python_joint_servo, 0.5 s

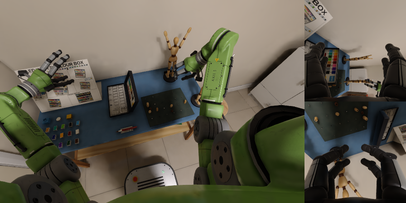R joints 22 -15 90 55 144 153 23, 525 -260 1056, 35 32 -88, 0 94 35, 26, tips 18 -21 147, 18 21 147, -18 21 147, -18 -21 147. L joints 34 -23 94 40 99 -90 125, 616 278 1129, 80 -57 -19, -3 -35 94, 126, tips 19 74 147, 18 -74 146, -18 -74 147, -18 74 147. Torso joints 692. Base. Head -13 57. Camera 101 -16 1526, 53 -12 -84, -22 -98 0
right.servo_j([0.384, -0.267, 1.577, 0.966, 2.517, 2.663, 0.410])
right.gripper.move(0.026)
right.move_thumb(0.018, -0.021, 0.147)
right.move_index(0.018, 0.021, 0.147)
right.move_middle(-0.018, 0.021, 0.147)
right.move_ring(-0.018, -0.021, 0.147)
left.servo_j([0.593, -0.400, 1.637, 0.703, 1.721, -1.575, 2.173])
left.gripper.move(0.126)
left.move_thumb(0.019, 0.074, 0.147)
left.move_index(0.018, -0.074, 0.146)
left.move_middle(-0.018, -0.074, 0.147)
left.move_ring(-0.018, 0.074, 0.147)
torso.move(0.692)
base.move(0.000, 0.000, 0.000)
head.move(-0.223, 0.998)

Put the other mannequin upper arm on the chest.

right.servo_j([0.092, -0.187, 1.411, 0.738, 2.521, 2.432, -0.130])
right.move_thumb(0.018, -0.021, 0.146)
right.move_index(0.018, 0.020, 0.147)
left.servo_j([0.594, -0.402, 1.636, 0.705, 1.722, -1.576, 2.173])
left.move_thumb(0.019, 0.075, 0.147)
